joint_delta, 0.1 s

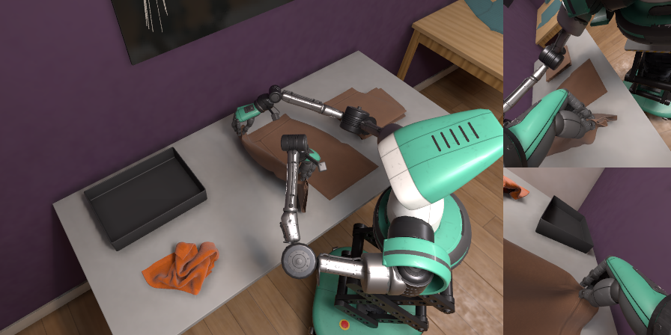R joints 64 45 -33 70 74 -60 -23, 692 -317 113, 19 10 -98, 86 46 21, 1, tips 16 37 126, 22 53 126, 3 52 126, -13 49 123, -28 49 109. L joints 96 12 -62 93 104 -97 -38, 390 -70 241, 11 17 -98, 52 83 20, 0, tips 16 -38 125, 21 -52 126, 3 -49 125, -12 -48 122, -28 -49 110. Torso joints 198. Base. Camera 363 687 1279, 16 -58 -80, -96 -27 0

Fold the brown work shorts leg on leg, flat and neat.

R498505502506503498502499t507548472i496471485m502484492r501498498l500500500 L523496481502513517515500t506453472i496528486m502511494r500500500l500500500 B500500500
